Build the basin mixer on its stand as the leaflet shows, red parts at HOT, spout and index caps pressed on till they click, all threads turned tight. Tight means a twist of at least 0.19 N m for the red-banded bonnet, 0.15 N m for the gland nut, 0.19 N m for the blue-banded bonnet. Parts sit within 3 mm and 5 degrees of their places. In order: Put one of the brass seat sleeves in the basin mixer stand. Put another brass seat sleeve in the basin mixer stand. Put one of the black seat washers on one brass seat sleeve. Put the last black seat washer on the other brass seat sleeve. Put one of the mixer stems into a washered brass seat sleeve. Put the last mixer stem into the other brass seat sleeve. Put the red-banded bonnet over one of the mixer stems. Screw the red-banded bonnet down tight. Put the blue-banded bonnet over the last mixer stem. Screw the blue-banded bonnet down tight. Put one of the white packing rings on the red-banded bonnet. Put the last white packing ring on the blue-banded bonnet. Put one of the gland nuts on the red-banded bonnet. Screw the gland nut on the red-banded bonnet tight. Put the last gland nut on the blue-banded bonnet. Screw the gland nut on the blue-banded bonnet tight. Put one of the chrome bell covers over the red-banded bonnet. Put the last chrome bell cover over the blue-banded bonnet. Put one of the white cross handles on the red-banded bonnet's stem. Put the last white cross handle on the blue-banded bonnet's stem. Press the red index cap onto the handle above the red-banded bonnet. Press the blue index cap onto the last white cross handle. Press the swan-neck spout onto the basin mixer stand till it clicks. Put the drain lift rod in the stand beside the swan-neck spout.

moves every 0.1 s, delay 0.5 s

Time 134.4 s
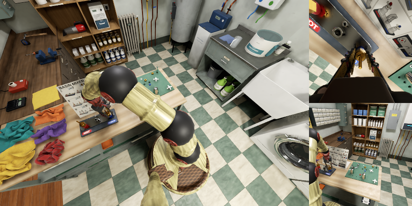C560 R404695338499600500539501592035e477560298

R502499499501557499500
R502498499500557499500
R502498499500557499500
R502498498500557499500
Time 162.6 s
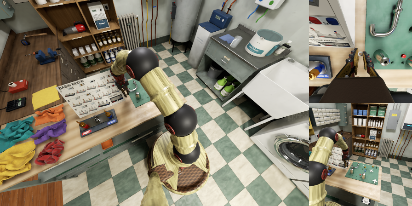C560 R435690383500600501586500552015e492559318

R455483460
R455486460
R455487460
R456489459500500501500
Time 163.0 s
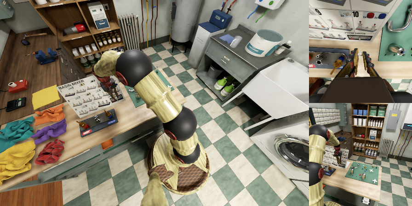C560 R418678367500600500586500552015e487555308

R456490459
R455492458
R455495459
R458498461
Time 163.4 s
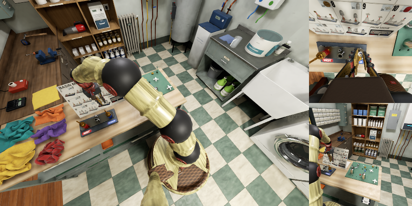C560 R398671350500600500586500552015e479556300

R463500465
R474500474
R485500484
R494499494
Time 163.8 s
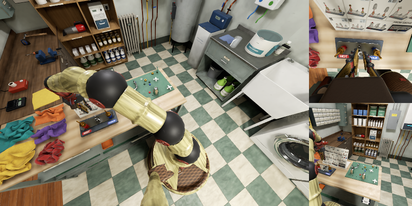C560 R377668332500600500586500552015e468561293

hold
hold
R502498499
hold
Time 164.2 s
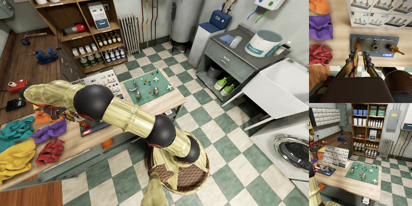C560 R361668318500600500586499552015e459569288

hold
hold
hold
hold
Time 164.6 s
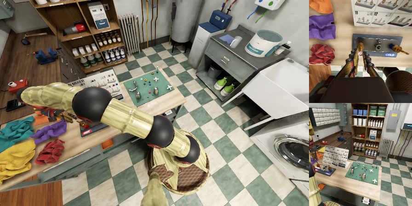C560 R359668316499600500586501552015e457570288

R503506498
R504514498
R503516498
R502512499
R502512499
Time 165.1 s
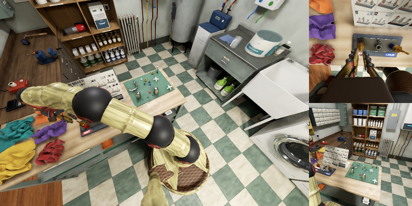C560 R359668316500600500586500552015e457570288

R502513500
R502515500
R501516499
R501516499
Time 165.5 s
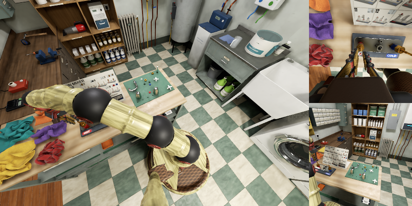C560 R360674316500600500586500552015e457572288

R502514499
R502510499
R502506499
hold
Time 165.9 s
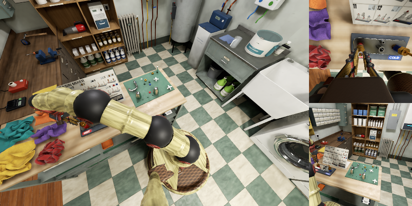C560 R360681316500600500586500552015e455574288

R502499499
hold
hold
R502499499500500500514
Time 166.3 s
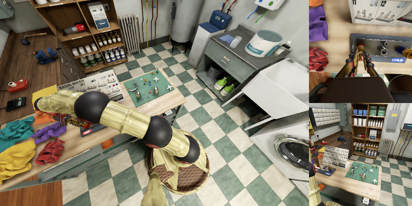C560 R360687316500600500586500552015e454577288

hold
hold
hold
hold
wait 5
